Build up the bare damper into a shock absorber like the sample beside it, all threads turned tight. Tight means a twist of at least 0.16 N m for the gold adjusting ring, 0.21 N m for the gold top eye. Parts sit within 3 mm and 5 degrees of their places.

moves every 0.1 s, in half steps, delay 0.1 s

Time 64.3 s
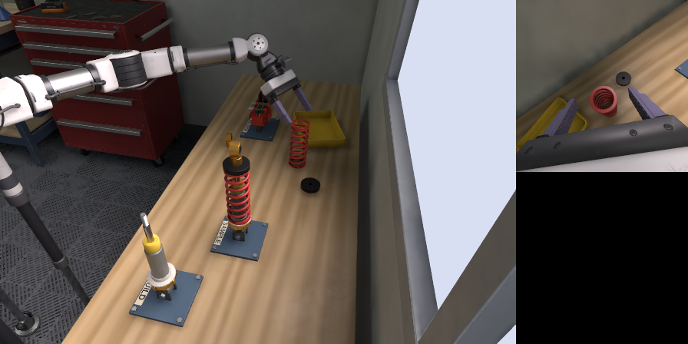C540 R533627469554570454435500424091e416590469

R500500500
hold
hold
R503508497500500500484
R506516494
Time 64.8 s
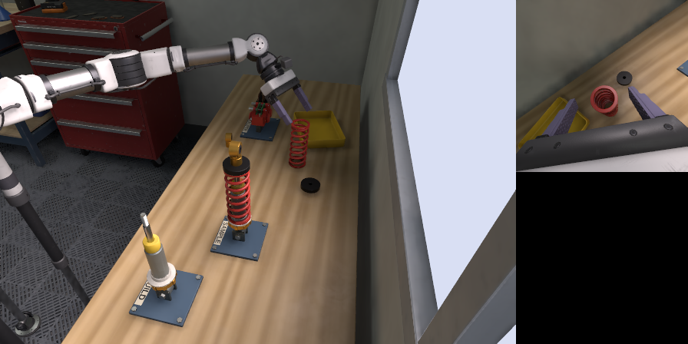C540 R534627469554571455436501423091e415590469

R512532491
R513540488
R512542490
R509536493
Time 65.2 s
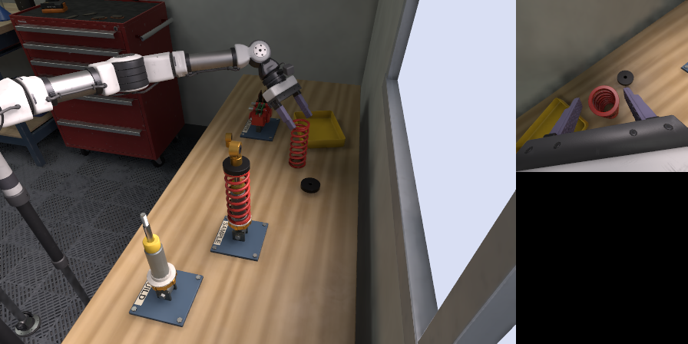C540 R536633467554571455436500423075e418593467

R505524498
R501514498
hold
hold
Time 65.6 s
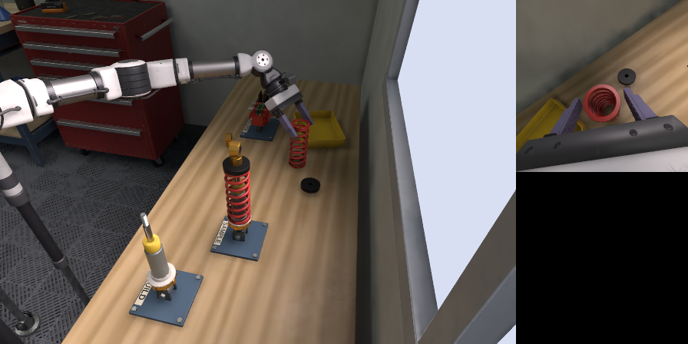C540 R537638467554571455436501423075e418595466

hold
R500500500500500500460
R500500500500500500460
R500500500500500500460
hold
R500500500500500500460
